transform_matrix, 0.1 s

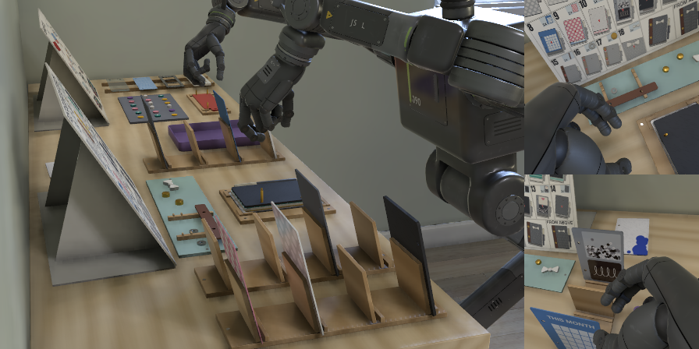R 454 -369 171, -11 64 -76, 98 -5 -19, 26, tips 15 26 125, 24 67 125, 6 67 125, -10 40 66, -22 39 60. L 458 118 185, -29 -34 -90, -95 -1 31, 34, tips 15 -22 124, 24 -71 125, 6 -71 125, -10 -40 66, -21 -39 60. Base. Camera 825 1295 531, -27 -90 -33, -96 29 0
right matrix: 0.159 0.981 -0.109 0.454 0.763 -0.053 0.645 -0.369 0.627 -0.186 -0.757 0.171; gripper: 0.026; thumb: 0.015 0.026 0.125; index: 0.024 0.067 0.125; middle: 0.006 0.067 0.125; ring: -0.010 0.040 0.066; little: -0.022 0.039 0.060
left matrix: 0.119 -0.950 -0.289 0.458 -0.941 -0.015 -0.339 0.118 0.318 0.312 -0.895 0.185; gripper: 0.034; thumb: 0.015 -0.022 0.124; index: 0.024 -0.071 0.125; middle: 0.006 -0.071 0.125; ring: -0.010 -0.040 0.066; little: -0.021 -0.039 0.060
base: 0.000 0.000 0.000

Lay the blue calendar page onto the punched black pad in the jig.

right matrix: 0.159 0.981 -0.108 0.454 0.765 -0.054 0.642 -0.370 0.624 -0.185 -0.759 0.169; gripper: 0.027; thumb: 0.015 0.026 0.124; index: 0.024 0.068 0.125; little: -0.021 0.039 0.060
left matrix: 0.119 -0.950 -0.289 0.459 -0.940 -0.014 -0.340 0.118 0.319 0.312 -0.895 0.185
